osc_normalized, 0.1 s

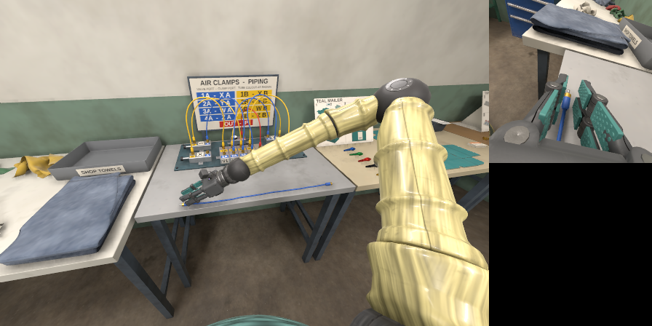R 625 38 46, 16 86 -48, 98 -18 -1, 20. Base. Head -18 34. Camera 133 -29 511, 78 -26 -57, -32 -95 0

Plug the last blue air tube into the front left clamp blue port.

[0.000, 0.017, -0.029, 0.000, 0.000, 0.000, 0.67, 0.000, 0.000, 0.000, 0.000, 0.000]
